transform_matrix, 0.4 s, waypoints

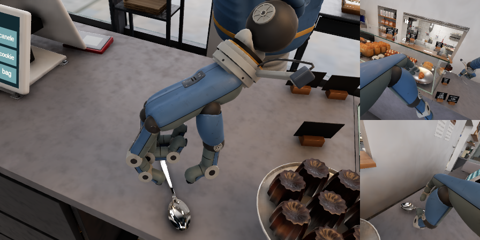R 744 -722 1014, 32 -17 -93, -26 -96 8, 17, tips 29 45 176, 31 106 178, 11 70 118, -19 64 106. L 608 65 1221, -6 -73 -68, -98 16 -9, 154, tips 26 17 196, 37 -167 199, 7 -168 200, -22 -169 194. Camera 1018 -846 1462, -65 30 -70, 37 93 5
right matrix: 0.911 -0.261 0.319 0.744 -0.216 -0.962 -0.169 -0.722 0.351 0.085 -0.933 1.014; gripper: 0.017; thumb: 0.029 0.045 0.176; index: 0.031 0.106 0.178; middle: 0.011 0.070 0.118; ring: -0.019 0.064 0.106
left matrix: -0.177 -0.983 -0.056 0.608 -0.664 0.161 -0.730 0.065 0.726 -0.092 -0.681 1.221; gripper: 0.154; thumb: 0.026 0.017 0.196; index: 0.037 -0.167 0.199; middle: 0.007 -0.168 0.200; ring: -0.022 -0.169 0.194

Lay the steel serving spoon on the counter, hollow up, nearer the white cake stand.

right matrix: 0.913 -0.261 0.314 0.698 -0.218 -0.962 -0.167 -0.672 0.346 0.084 -0.934 1.073; thumb: 0.030 0.044 0.177; index: 0.031 0.105 0.179; middle: 0.010 0.070 0.119; ring: -0.019 0.064 0.107
left matrix: -0.177 -0.983 -0.053 0.608 -0.664 0.159 -0.731 0.067 0.727 -0.094 -0.681 1.221
